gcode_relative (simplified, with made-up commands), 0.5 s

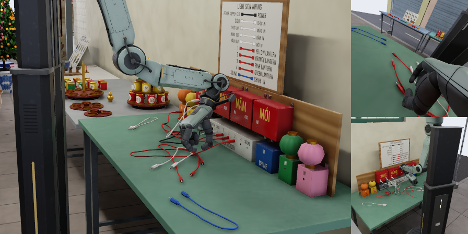R 422 4 37, 13 -21 -97, -87 -50 -1, 9, tips 22 36 129, 24 76 130, 8 53 89, -13 48 80. Base. Camera 313 -1598 546, 1 97 -23, 100 -1 2

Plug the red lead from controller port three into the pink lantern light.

G91 G1 X6.2 Y-2.1 Z-6.6 A8.9 B-14.7 C1.8 S9.0
